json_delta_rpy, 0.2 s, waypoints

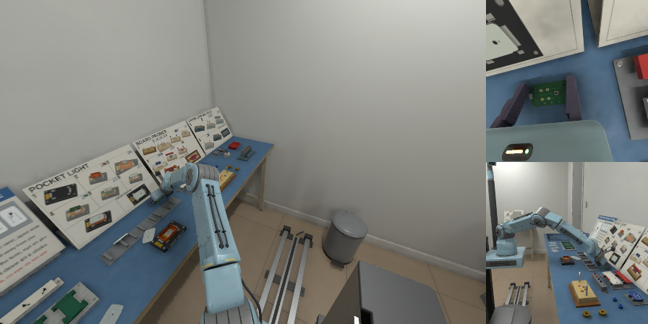R 729 -379 15, 69 -3 -73, -5 -100 0, 63. Base. Camera -21 104 691, 38 -76 -52, -90 -44 0

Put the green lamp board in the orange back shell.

{"arm": {"position": {"x": -40.7, "y": 25.3, "z": 46.3}, "rotation": {"roll": -0.2, "pitch": 0.6, "yaw": 0.0}, "grip": 0.74}, "base": {"forward": 0.0, "left": 0.6, "turn_left": 0.0}}
